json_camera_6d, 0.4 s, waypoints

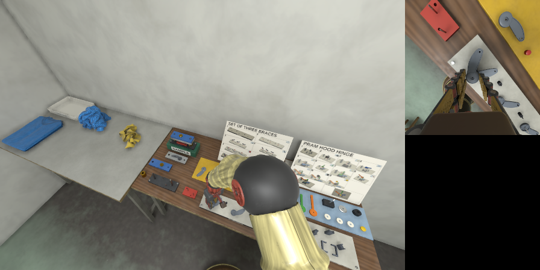R 57 382 883, 0 68 73, 86 -38 35, 31. Base. Camera 975, 0 -68 -73
{"arm": {"position": [0.057, 0.382, 0.883], "rotation": [-0.518, -0.624, 0.585, 0.855, -0.381, 0.351], "gripper": 0.031}, "base": [0.000, 0.000, 0.000]}

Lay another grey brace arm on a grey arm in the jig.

{"arm": {"position": [0.057, 0.385, 0.886], "rotation": [-0.518, -0.626, 0.583, 0.855, -0.375, 0.357], "gripper": 0.001}, "base": [0.000, 0.000, 0.000]}
